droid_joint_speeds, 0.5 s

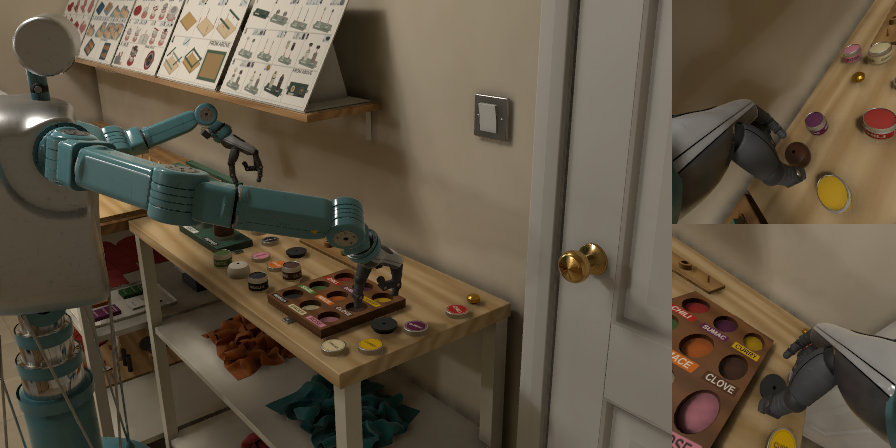R joints 87 77 -94 53 129 -49 -36, 510 -612 67, 0 21 -98, 100 0 0, 48, tips 15 3 124, 15 90 126, 6 43 74. L joints 67 29 -35 64 61 -71 -9, 664 240 85, -6 -14 -99, -90 43 0, 35, tips 14 -13 124, 15 -81 126, 6 -44 74. Torso joints 265. Base. Camera -211 -1596 656, 51 79 -34, 83 -55 -4

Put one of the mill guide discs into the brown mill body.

[-0.10, -0.19, 0.07, -0.44, 0.17, -0.15, -0.27, 0.49, 0.000, 0.000, 0.000, 0.000, 0.000, 0.000, 0.000, 0.000, 0.000, 0.00, 0.00, 0.00, 0.00, 0.00, 0.00, 0.00, 0.64, 0.000, 0.000, 0.000, 0.000, 0.000, 0.000, 0.000, 0.000, 0.000, 0.000, 0.000, 0.000, 0.000]
